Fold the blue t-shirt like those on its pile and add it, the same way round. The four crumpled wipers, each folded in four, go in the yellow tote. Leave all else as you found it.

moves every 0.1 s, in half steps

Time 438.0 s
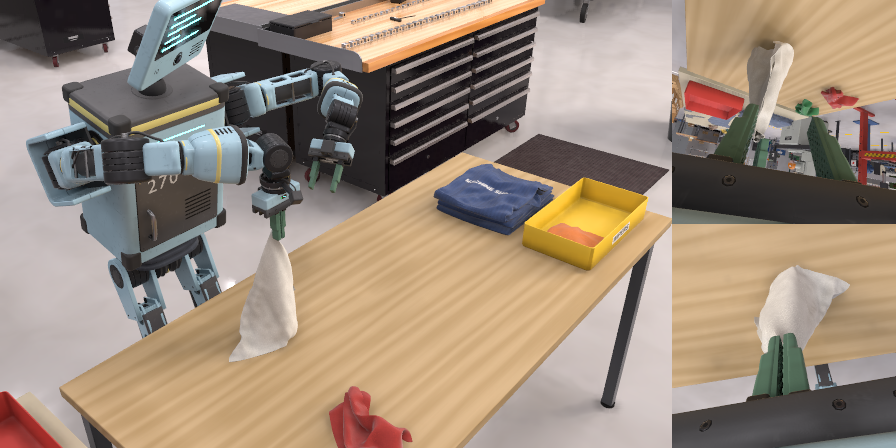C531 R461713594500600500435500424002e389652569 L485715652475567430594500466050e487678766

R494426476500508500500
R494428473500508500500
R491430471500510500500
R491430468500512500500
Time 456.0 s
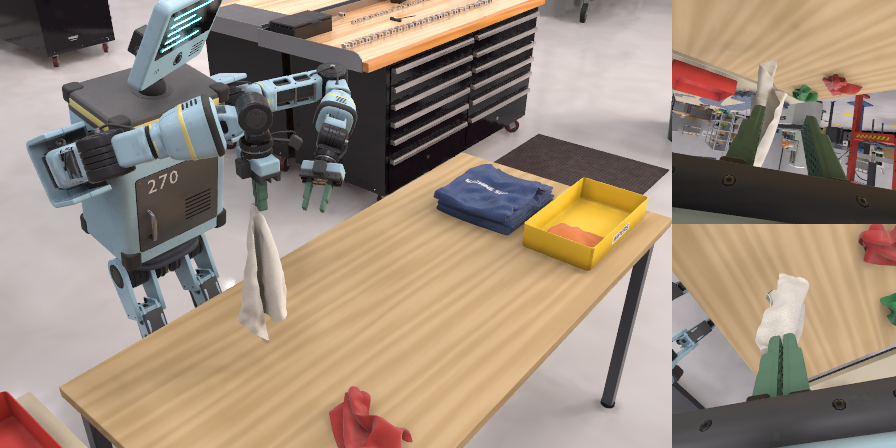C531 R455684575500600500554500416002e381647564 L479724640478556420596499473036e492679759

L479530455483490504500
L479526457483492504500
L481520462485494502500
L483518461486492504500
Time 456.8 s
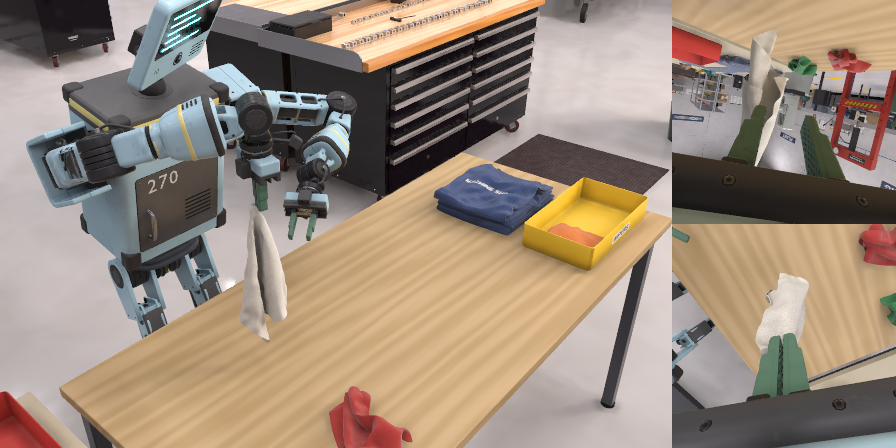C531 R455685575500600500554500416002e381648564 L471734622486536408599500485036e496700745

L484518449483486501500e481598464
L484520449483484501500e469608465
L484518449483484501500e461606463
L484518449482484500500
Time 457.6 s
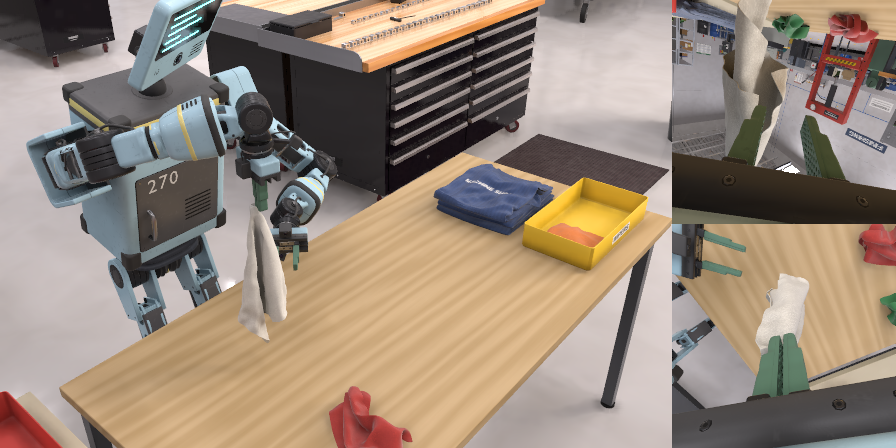C531 R455685575500600500554500416002e381648564 L463742599507511401600499507036e477741728

L489508458487486499500
L491504471490490499500
L495502485
hold
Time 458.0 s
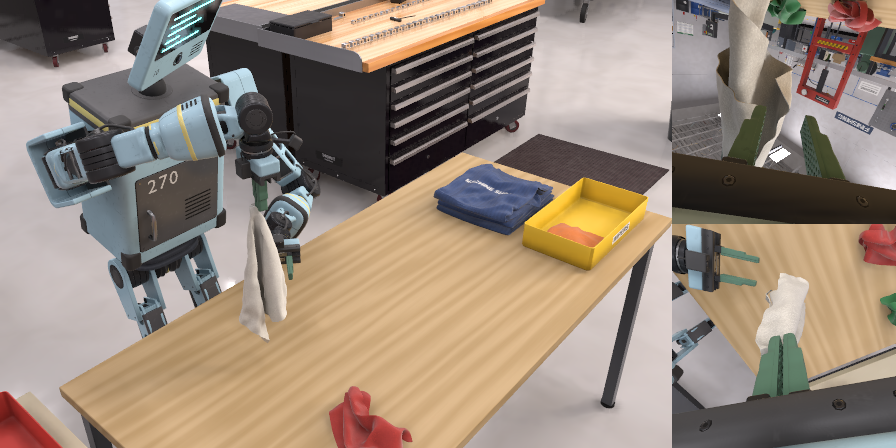C531 R455685575500600500554500416002e381648564 L461743593514504401599500514036e466751722

hold
hold
L501502490
L503502479
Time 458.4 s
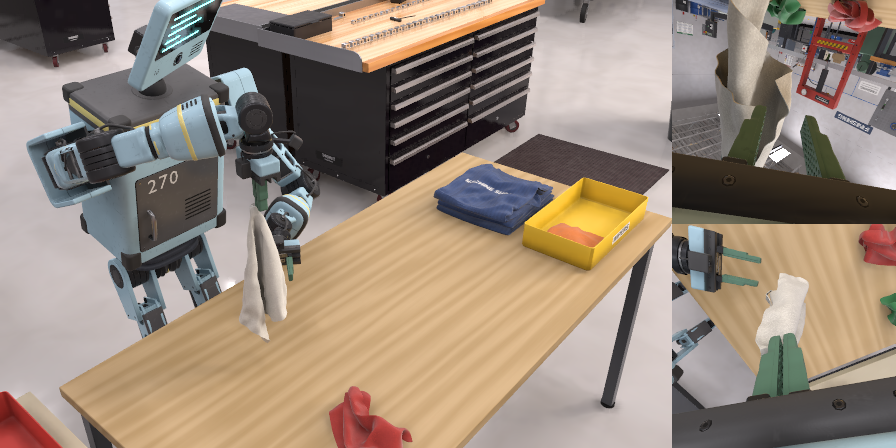C531 R455685575500600500554500416002e381648564 L462744591514504401599500514036e466751721

L503504466499500502500
L506506457
L507504453
L507502453
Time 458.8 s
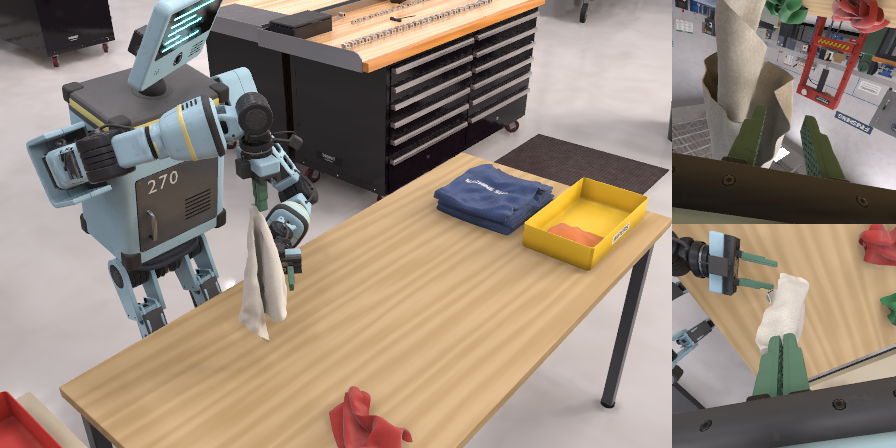C531 R455685575500600500554500416002e381648564 L463745582514503401599501514036e465751713

L506504454
L507502456
L505500464e505492464
L504500474
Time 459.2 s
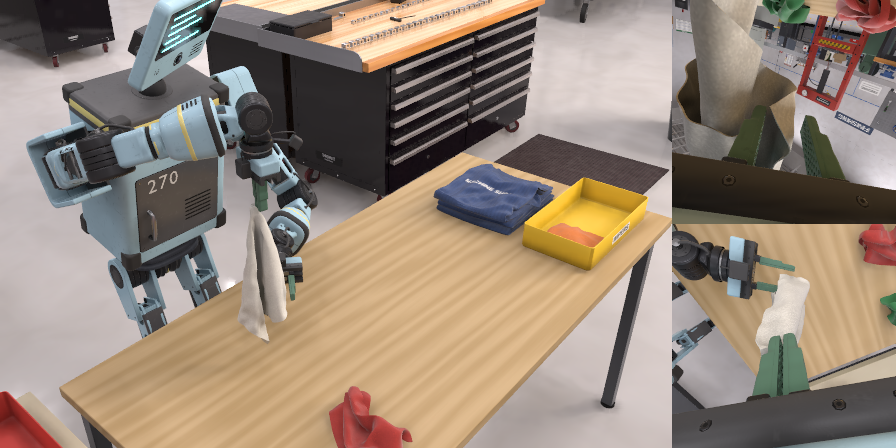C531 R455685575500600500554500416002e381648564 L464745573514503401599500514036e464750704

L502502486
hold
hold
hold
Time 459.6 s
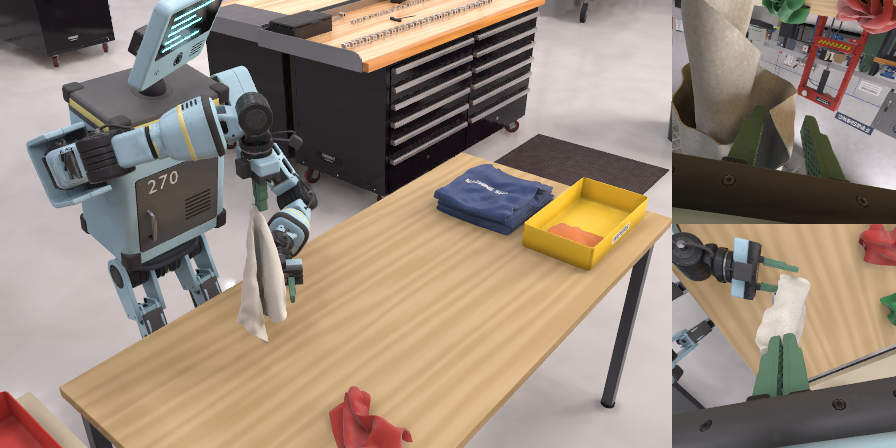C531 R455685575500600500554500416002e381648564 L464745572514503401599501514036e464750702

hold
hold
hold
L500500500500500500464
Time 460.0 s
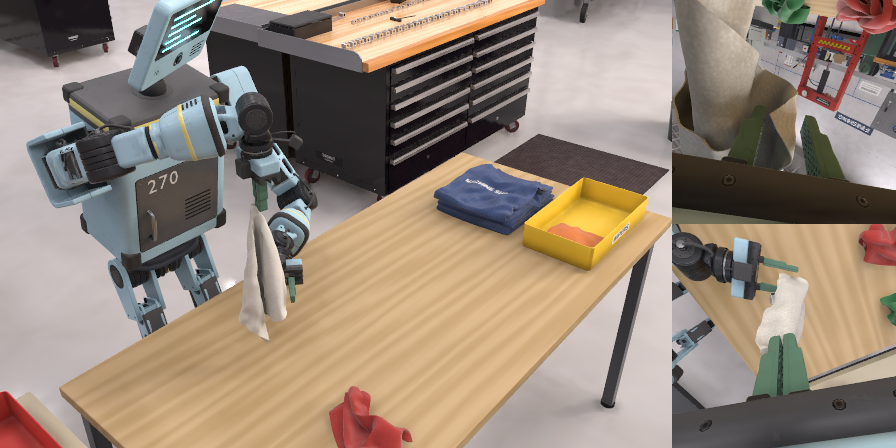C531 R455685575500600500554500416002e381648564 L464745572514503401599501514036e464750702

hold
hold
hold
hold
hold
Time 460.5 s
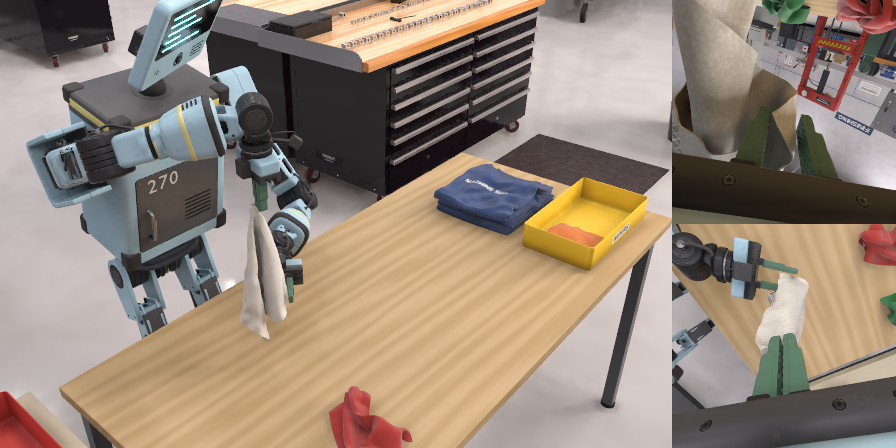C531 R455685575500600500554500416002e381648564 L464745572514503401599501514020e464750702

hold
hold
hold
hold
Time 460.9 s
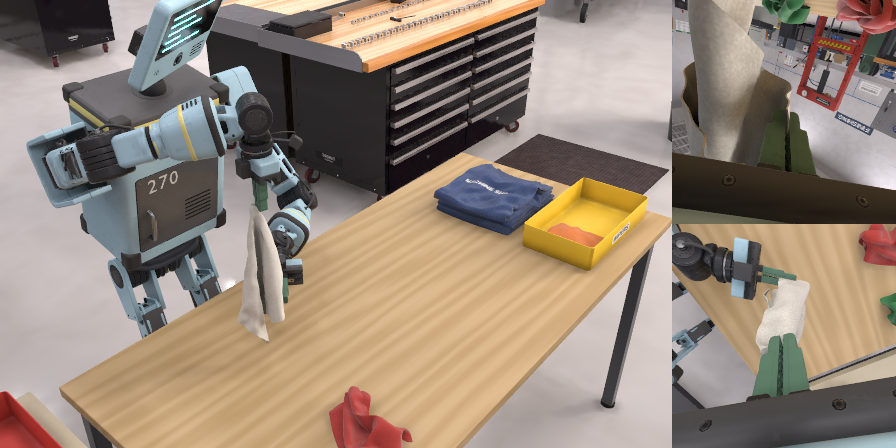C531 R455685575500600500554500416002e381648564 L464745572514503401599501514002e464750702

hold
hold
hold
hold
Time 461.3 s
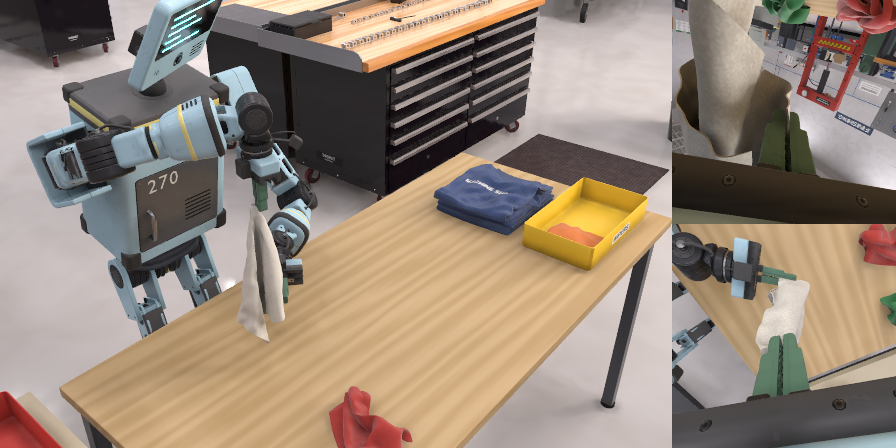C531 R455685575500600500554500416002e381648564 L464745572514503401599501514002e464750702

hold
hold
hold
hold
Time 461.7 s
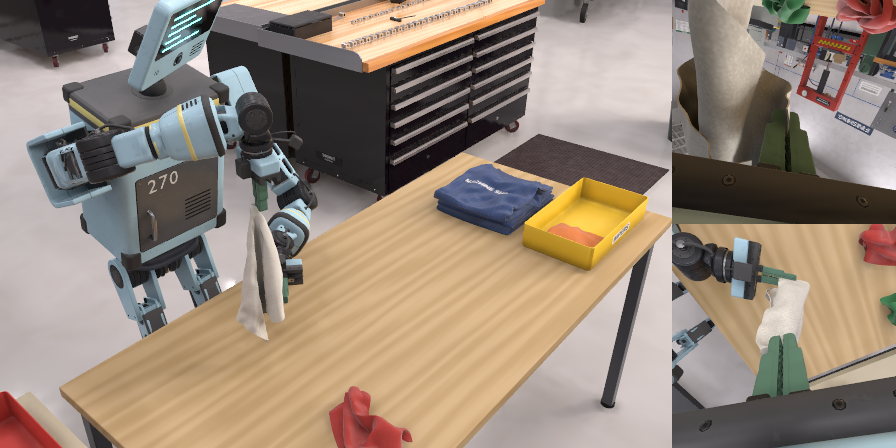C531 R455685575500600500554500416002e381648564 L464745572514503401599501514002e464750702

hold
R500502500500498500500 L505496507506506500500
R502504501500496500500 L512494513511512499500
R504508501500494500500 L524490524520518499500
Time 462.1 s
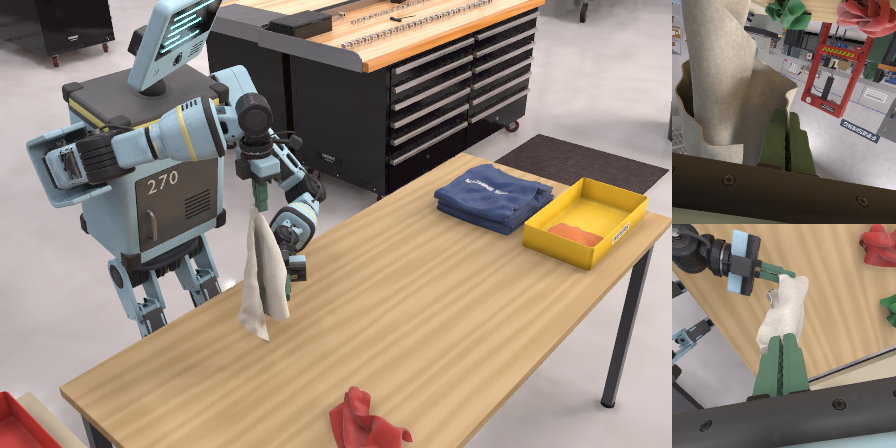C531 R455685575501600500556500417002e381648564 L466744574509509401600500509002e471746703

R508512499502492501500 L532490531525522498500
R508516497502492501500 L539484537530524500500
R507518498500494500500 L539482537530524500500
R505516497501494498500 L538482536527520497500
